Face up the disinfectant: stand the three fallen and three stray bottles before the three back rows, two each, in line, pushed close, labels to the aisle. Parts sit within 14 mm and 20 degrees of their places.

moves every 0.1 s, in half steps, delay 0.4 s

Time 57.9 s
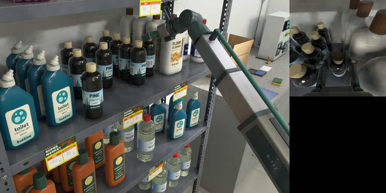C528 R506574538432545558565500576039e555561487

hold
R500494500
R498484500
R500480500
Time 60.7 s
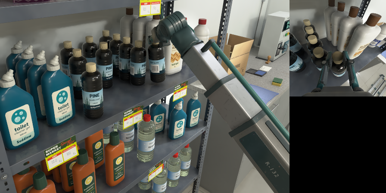C528 R512570512480545587595487529029e536559446

R390506457510558511500
R385504468506554513500
R391502479501548516500
R404498485497540517500
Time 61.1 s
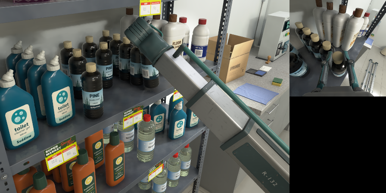C528 R504570498512540591599487493029e512561434

R426498494492530515500
R445500497492520513500
R465508500
R482514501497506505500
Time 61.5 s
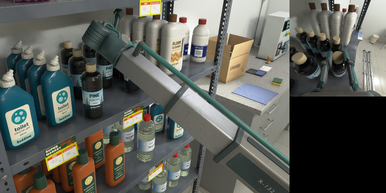C528 R485571491539538584591495460029e483561434

R492516501
R498514500
hold
hold
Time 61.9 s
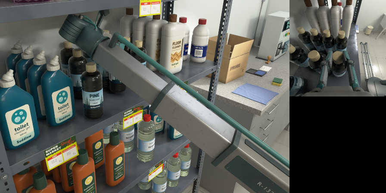C528 R475571490547545576585500447029e469557438

hold
hold
R500500500500500500515
hold
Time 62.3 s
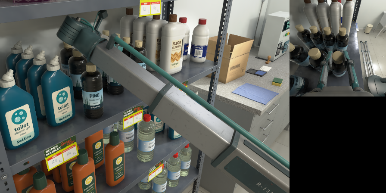C528 R474574491548546575584500446029e467559438

hold
hold
R500502500
hold
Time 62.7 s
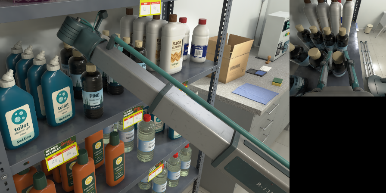C528 R474574490548545575584500446032e467559438

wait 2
R492498489
R486494476
R480488467504498499500
R480482467508496501500
R493470483514492502500
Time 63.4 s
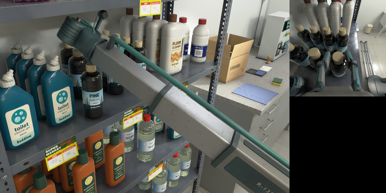C528 R474574490548546575584500446044e467559438

R508460501523486502500
R528454512527480502500
R538456508527472502504
R543464491522464500500
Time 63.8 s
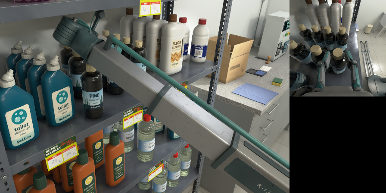C528 R472573487547545576585501447044e465559434

R541472467518458501506
R534482434510452498500
R525492405502448498500
R512502378495446497500
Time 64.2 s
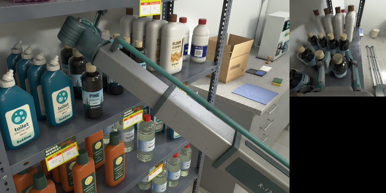C528 R473567487541536584588507454044e472558430

R500514364489446496500
R489522358487450494500
R477528358484452490500
R469534359486454490500
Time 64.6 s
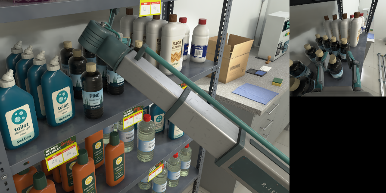C528 R480563479517529594597510479050e490559418

R459538361486456488500
R454540368486460488500
R450540379486462488500
R455534400488470490500
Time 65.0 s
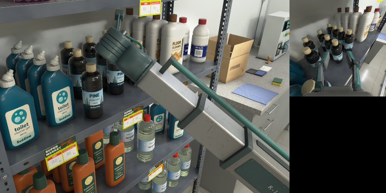C528 R479565458492534594600507506050e504560399

R463528423490476491500
R476518453
R488510476
hold
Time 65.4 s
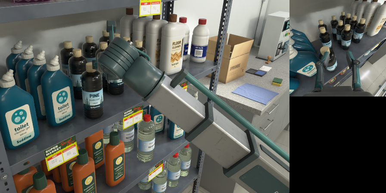C528 R472571436474542587596502528050e508562384

hold
hold
R492496515511498506500
R485494533524498510500
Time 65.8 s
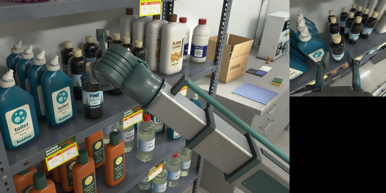C528 R468575427467546582593500538050e507563378

R475494557537500514500
R469496572539500516500
R469498572533500513500
R474500563
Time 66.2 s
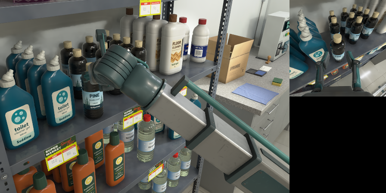C528 R467575427466544583592500538050e507563378

R480500548509500505503
R485500535504500501503
R490500524502500502503
R493500517
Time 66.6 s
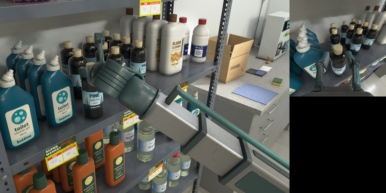C528 R463574438463525589592500538050e505572383

hold
hold
hold
R500500500500500500460
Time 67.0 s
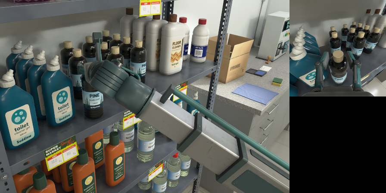C528 R460574443463522590592500538053e503574388

R500500500500500500460
R500500500500500500460
R500500500500500500463
hold
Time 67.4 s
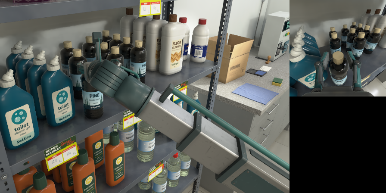C528 R460574444463522590592500538052e502574389

hold
hold
R500490500
R500480500
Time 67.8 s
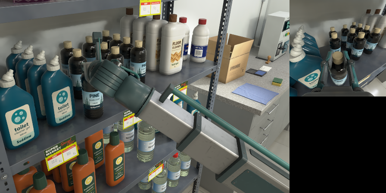C528 R460574444463522590592500538029e502574389

hold
hold
R502490500
hold
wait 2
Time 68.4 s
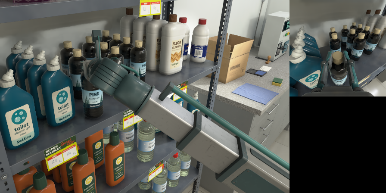C528 R460572444463522590592500538029e502572389

hold
R500498498
R499498506500496500500
R494496523500484500500
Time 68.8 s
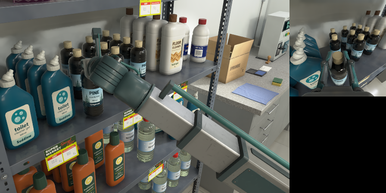C528 R460572445463522590592500538029e502571389

R490492548500470500500
R484490576500456498500
R482488590500448500500
R480488590500446500500
R481492578502454502500
R482498562502464502500
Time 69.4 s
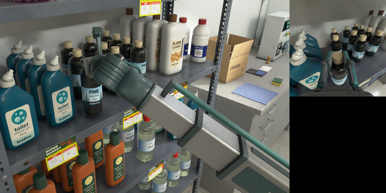C528 R459571446459523588591500542029e504571393

R485508543503476504500
R490514526
R494518513
R499516504
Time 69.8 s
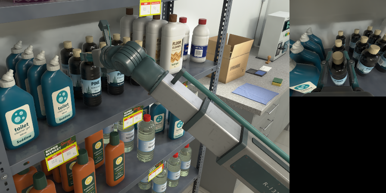C528 R456571461435524573575500567029e512570411

R500514500
hold
hold
hold
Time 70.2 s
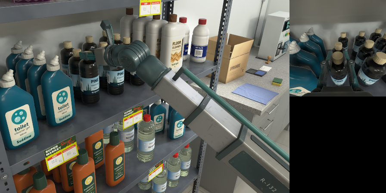C528 R454572467428522566568500574029e514572420

hold
R500502500500500498521
hold
hold
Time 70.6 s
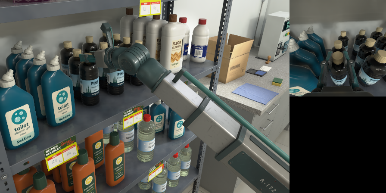C528 R454574467428522566567500574029e514574420

hold
hold
hold
hold
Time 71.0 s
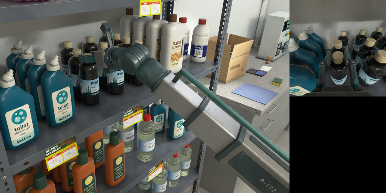C528 R454574467428522566567500574042e514574420

hold
R509498490
R521496480
R541492467498500498500
R560488458495500497519
R584488456490500489500
R607488458483500481540
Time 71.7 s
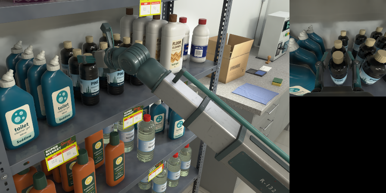C528 R454574466428522566567500574050e514574420

R624490465475500472540
R633490470470500466535
R632492474468500465500
R624494477470500466500
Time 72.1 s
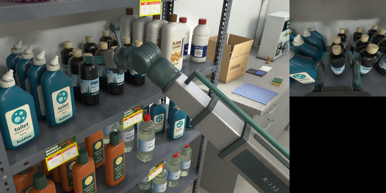C528 R464573460429526565567500574056e521572415

R605496483475500472500
R581496489480500477500
R552498493
R526498496492500491500
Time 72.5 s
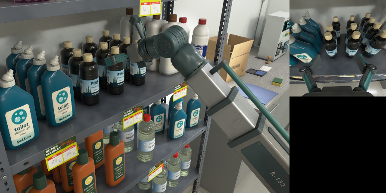C528 R484571455435547559567500574096e536562412

hold
R502500500
hold
hold
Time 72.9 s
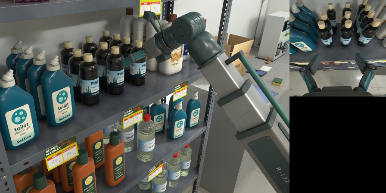C528 R496571453441560554567500574096e545554413

hold
hold
R500502502
hold
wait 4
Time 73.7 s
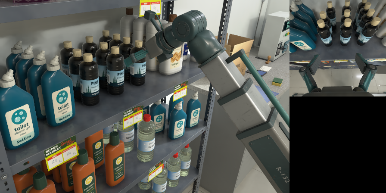C528 R497571453442561553567500574096e545553413

hold
hold
hold
hold
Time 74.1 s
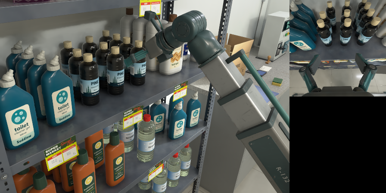C528 R497571453442561553567500574096e545553414

hold
hold
hold
hold
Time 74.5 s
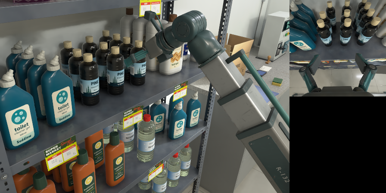C528 R497571453442561553567500574096e545553414

done
